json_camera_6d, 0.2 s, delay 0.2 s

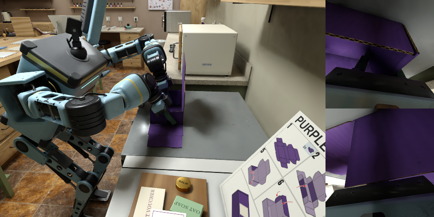R 46 55 884, 57 75 33, 12 -47 87, 2. L 42 -44 1059, 37 83 42, 6 -47 88, 54. Base. Camera 491, 0 -88 -48
{"right": {"position": [0.046, 0.055, 0.884], "rotation": [-0.812, 0.461, 0.358, 0.115, -0.475, 0.873], "gripper": 0.002}, "left": {"position": [0.042, -0.044, 1.059], "rotation": [-0.926, 0.304, 0.225, 0.061, -0.469, 0.881], "gripper": 0.054}, "base": [0.000, 0.000, 0.000]}

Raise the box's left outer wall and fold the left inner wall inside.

{"right": {"position": [0.046, 0.064, 0.890], "rotation": [-0.811, 0.463, 0.357, 0.113, -0.476, 0.872], "gripper": 0.000}, "left": {"position": [0.043, -0.047, 1.070], "rotation": [-0.924, 0.300, 0.236, 0.061, -0.495, 0.867], "gripper": 0.014}, "base": [0.000, 0.000, 0.001]}
